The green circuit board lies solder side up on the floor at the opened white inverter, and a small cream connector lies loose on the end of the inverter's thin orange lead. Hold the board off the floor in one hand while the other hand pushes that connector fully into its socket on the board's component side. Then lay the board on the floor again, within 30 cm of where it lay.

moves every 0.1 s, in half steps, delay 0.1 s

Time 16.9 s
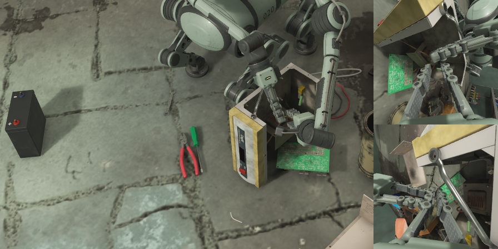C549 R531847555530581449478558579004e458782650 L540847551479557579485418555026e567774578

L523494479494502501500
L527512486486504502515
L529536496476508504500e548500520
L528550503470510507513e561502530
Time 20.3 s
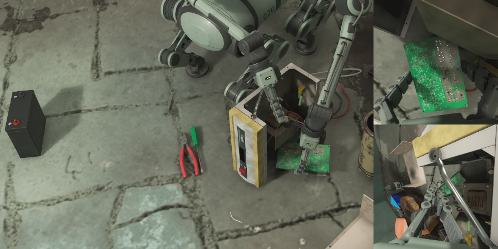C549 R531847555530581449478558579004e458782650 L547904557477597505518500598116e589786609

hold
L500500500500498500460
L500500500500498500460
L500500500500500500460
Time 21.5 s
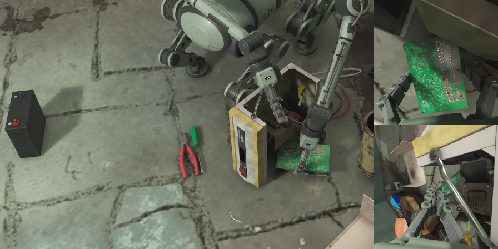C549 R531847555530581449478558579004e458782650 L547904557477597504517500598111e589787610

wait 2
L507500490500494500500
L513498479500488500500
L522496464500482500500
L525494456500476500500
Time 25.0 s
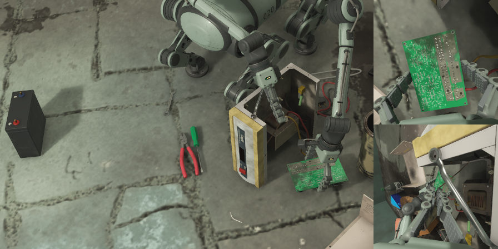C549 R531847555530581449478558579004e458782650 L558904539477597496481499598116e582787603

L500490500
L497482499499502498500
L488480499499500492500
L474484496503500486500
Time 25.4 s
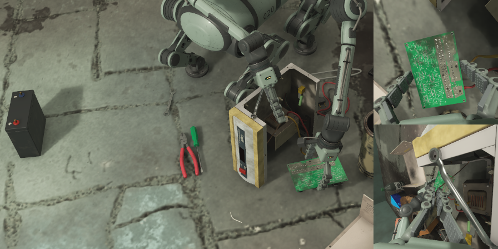C549 R531847555530581449479558579004e458782650 L557902539479598496481500598116e585786604

L463492494506500480500
L454496490505500476500
L453500492505500476500
L462504493504498479500
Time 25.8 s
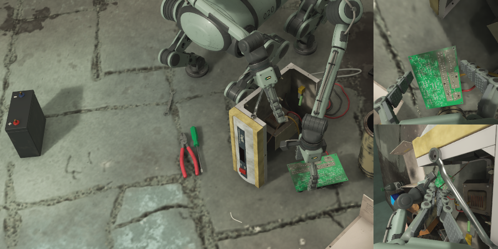C549 R531847555530581449478558579004e458782650 L549900537494600499481500598116e581786600

L478512494503498486500
L488514499501500493500
L496514500
L497512499
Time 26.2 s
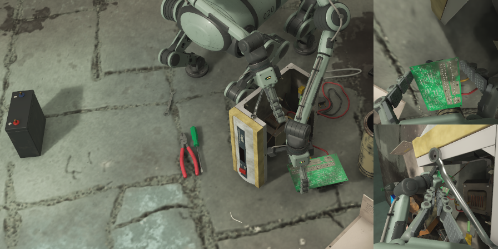C549 R531847555530581449479558579004e458782650 L544902537504600501480500598116e572788596

hold
hold
L502500499500500500460
L502500499500500500460
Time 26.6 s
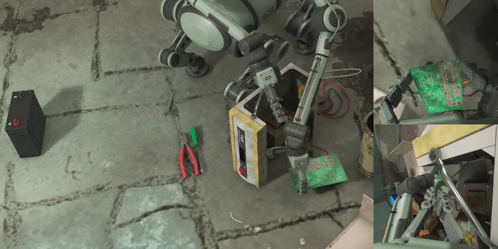C549 R531847555530581449479558579004e458782650 L544904537504600501480500598116e570789596

L500500500500500500460
L500500500500500500460
L501500502500500500490
L501500502500500500490
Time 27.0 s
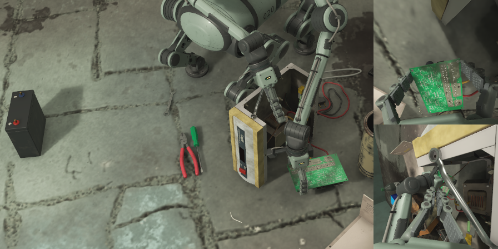C549 R531847555530581449478558579004e458782650 L544903536504600501481500598111e570789596

L501500502500500500490
hold
hold
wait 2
R500500500501504497500 L500484500
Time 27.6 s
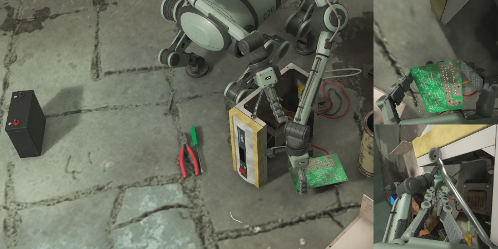C549 R531847555530581449478558579004e458782650 L544903537504600501481500598111e570789596

R500500500504506494500 L502466499499500503500
R499500498505508491500 L503452497497506508500
R499500498504512489500 L501448497496510515500
R500500500504512489500 L499448498496514521500
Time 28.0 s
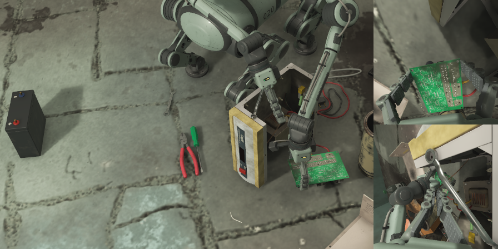C549 R531847554532580450486556581004e459782650 L544896537498600498484501599111e578786598

R500500500504512489500e496498500 L501452497495516524500
R499500498504512489500 L501454497494516527500
R499500498504512489500e494498496 L502454499494516527500
R500502500506512489500 L502454499495516524500
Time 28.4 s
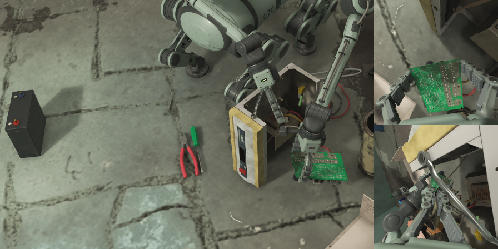C549 R531847554534579449498554584004e459783651 L544886537476597495495504600111e591780602

R497502499507512490500 L502454499495514524500
R499502498505512491500 L500454500493514525500
R499500498504512489500 L501454502493516525500
R499500498504512489500 L499454503493516525500
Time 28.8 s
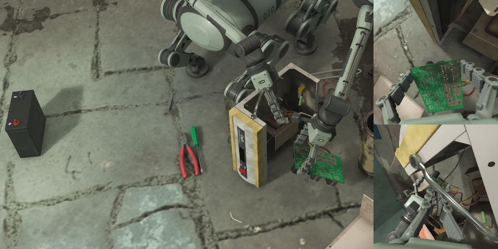C549 R531848554535579450510550586004e459783651 L544876537456590494506510599111e599776606

R500500500504512489500 L499454503493516525500
R500500500504512489500 L499454503493516525500
R499500498505512491500 L501454502492516526500
R499500498505510491500 L499454503492516526500
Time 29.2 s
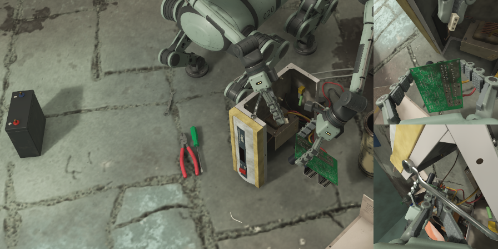C549 R531848554537578449522546586004e459785653 L544866537437578496516518597111e602776610

R500500500504506494500 L498454505493516525500
R500500500501504497500 L495452504493516525500
L493452505492516527500
L492454508492516527500
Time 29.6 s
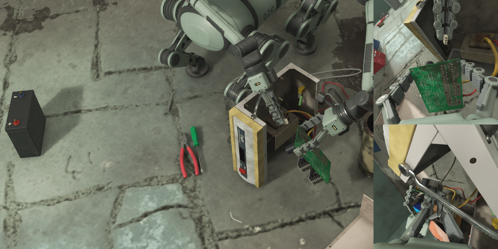C549 R530848554537578449528543586004e460785654 L543856538422563500523528593111e602777613

L492454508493516525500
L492452506493516525500
R500500500 L492454508493514525500
L486468508494512522500
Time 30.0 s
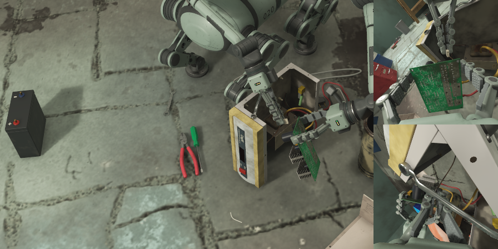C549 R530848554537578449528543586004e460786654 L542846540411545508527538588111e599779611

L481480506496508515500
L480494504e497502497
L482500504
L490502502500500500500
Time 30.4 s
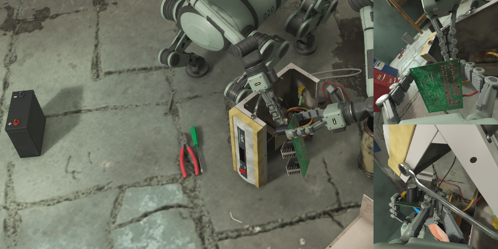C549 R530848554537578449528543586004e460786654 L538843541408537511528543586111e597781610

hold
hold
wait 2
L496500500
L492504501
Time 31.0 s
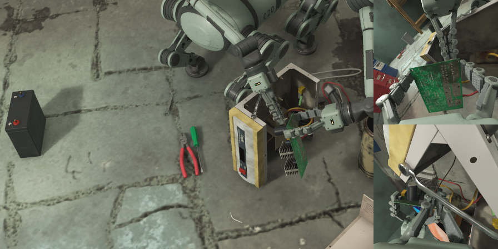C549 R530848554537578449528543586004e460786654 L537843542408537511528543586111e596781610

L492504501
L494500501
L494500501
L494500501
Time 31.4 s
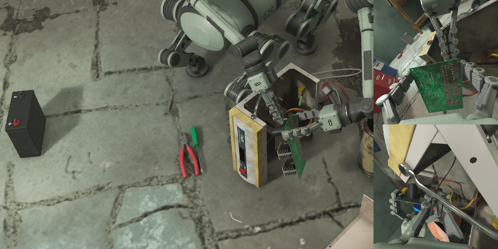C549 R530848554537578449528543586004e460786654 L535844542408537511528543586111e595782610

L494500501
L494500501
R506496499 L494500501
R510494498 L494500501500500500500
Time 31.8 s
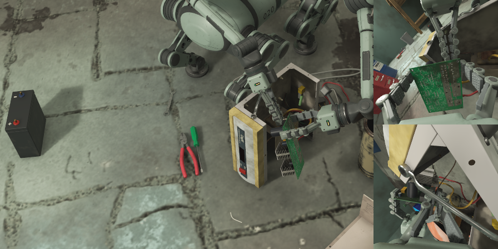C549 R530848554537578449528543586004e460786654 L534845542408537512528543586111e595782610

R513494499 L492500501
R514492498
R519492498 L490500502
R521490497 L488500503
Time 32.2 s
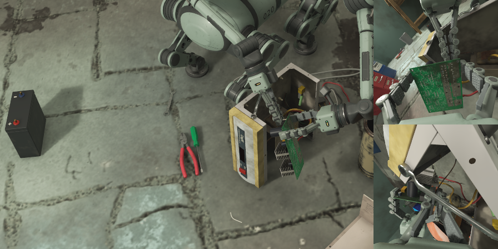C549 R530848554536578449528543586004e461785654 L534845542408538512529543586111e595782610

R523488497 L486500504
R525488498 L484500503
R527488497 L484502503
R529486496 L482502504
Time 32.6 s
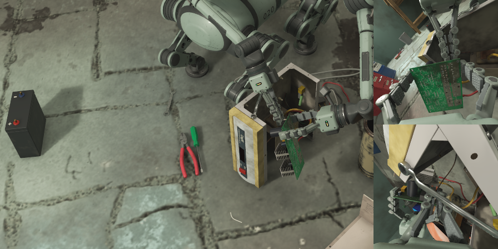C549 R531848554535579449528543586004e461785653 L534845542409539513530543585111e595782609

R531484497 L480500504
R531482497 L480500504
hold
L482502504
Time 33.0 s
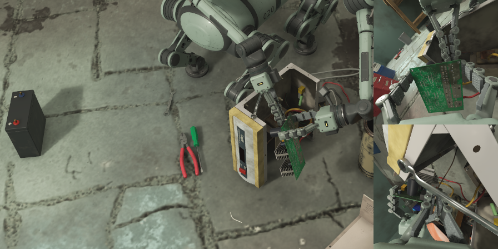C549 R532848553534579449528543586004e462785653 L533845542409539513531542585111e594782609

hold
hold
hold
R521488497498498495500 L490498502499498503500
R514492498498498496500 L495496502500500500500
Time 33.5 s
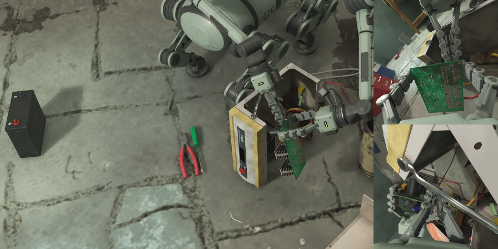C549 R532848553534579449528543586004e462785653 L533845542409539514531542585110e594782609

R508496499499500498500 L495496502
R502500499500500500510
R502500499501500502507
hold
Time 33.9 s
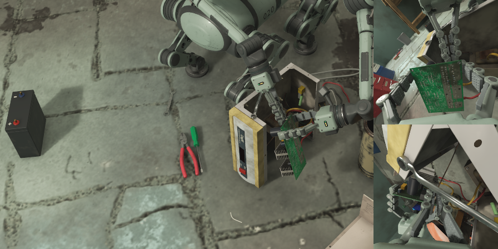C549 R532848553535579449528543586004e463785653 L533845542409539514532542585110e594782609

hold
hold
hold
R503498501 L498498501
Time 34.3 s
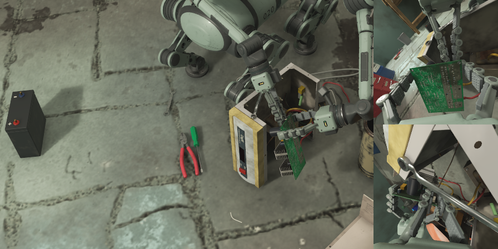C549 R532848553534580450527543586012e463785653 L533845542409539514532542585110e594782609

R500490504
R495484509
R492478512
R490478513
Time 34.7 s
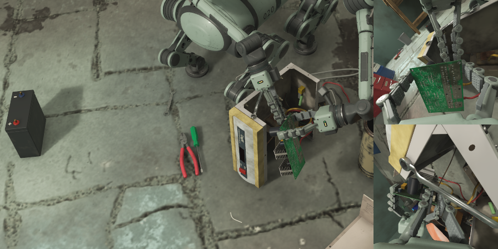C549 R531847555534580450527543586013e461785654 L533845542409539514531542585110e594782609

R490480513
R490484511500498500500e476502504
R496486506497492503500e479496496
R503486503493486510503 L502496499497498499500
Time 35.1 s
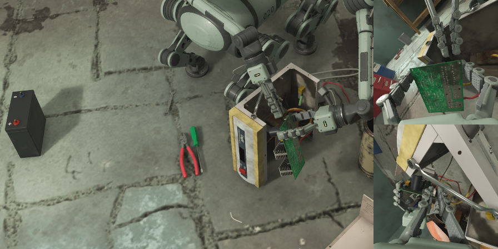C549 R529842557534579450527543586013e456787655 L532845542409539514531542585110e594783609

R505486502490480513500 L503496501497496499500
R508484503489474516504 L503498501497496499500
R511482504490472517500 L501498502496496500500
R511480504488472518500 L501498502496496500500
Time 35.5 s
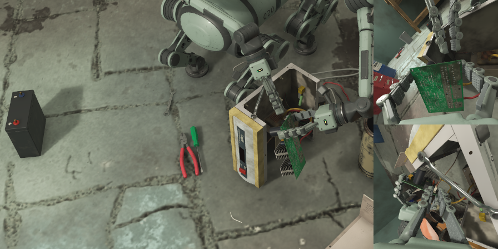C549 R530839558534579450510550586017e453785653 L533845542409539511529543585110e596783611

R510480502488472518500 L503498501497496499500
R510480502488472518503 L503496501497496499500
R510482502488472518500 L503496501497496499500
R508484503490472517500 L503498501496496500500
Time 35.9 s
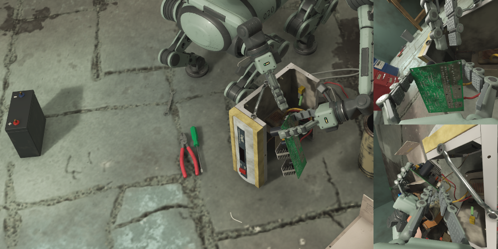C549 R533835559534580450484558580020e451781649 L533845543409540507526545585110e597783614

R508486503489472516500 L503498501496496502500
R506490504488472516503 L501498502498496501500
R503494501488472518500e489476481 L501498502497496499500
R502498499488472518500 L503496501497496499500
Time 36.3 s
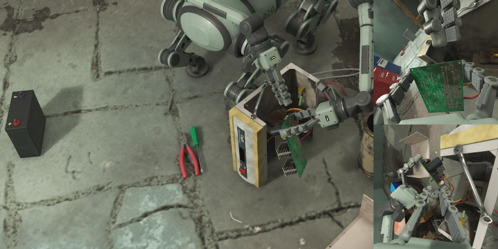C549 R534832560534580450459560569023e449777646 L533845543408539503523547585110e598783617

R502502499488472516500 L503496501496494500500
R500506500489472516503 L503498501
R497510499490472517500 L503498501497496499500
R497512497488474518500 L501498502497496499500
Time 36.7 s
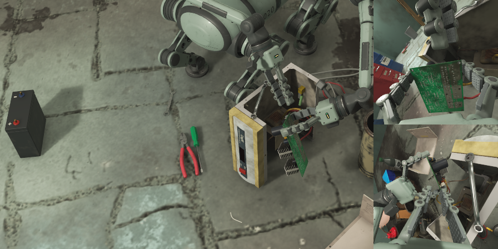C549 R535832559534580450438559552026e447772642 L534845543408540499521549584110e599784620

R497514497488474516500 L501498502496496500500
R497516497488472516503 L503498501496496500500
R495516498488472516500 L503496501497496499500
R495516498488472516500
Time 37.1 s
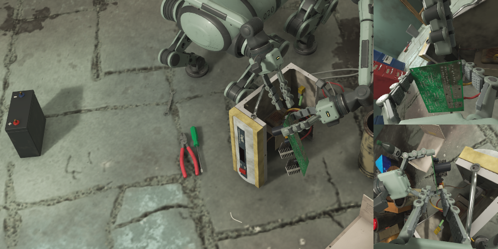C549 R534836559534580450421553532029e447769640 L534845544408540495518551584110e599784623

R497516499488472518500e499480487
R497516499488474518503e500480489 L500498500498500501500
R497512497490478513500 L500498500
R497510497493482510500
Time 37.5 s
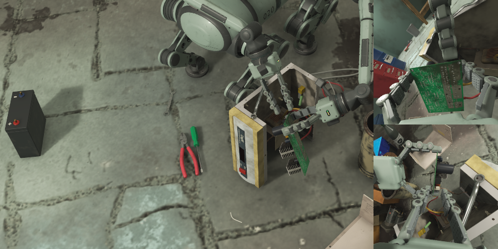C549 R533839558533580449410543509032e447766638 L534845544408540494517552584110e599784624

R497506499496490506500
hold
hold
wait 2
Re501510506
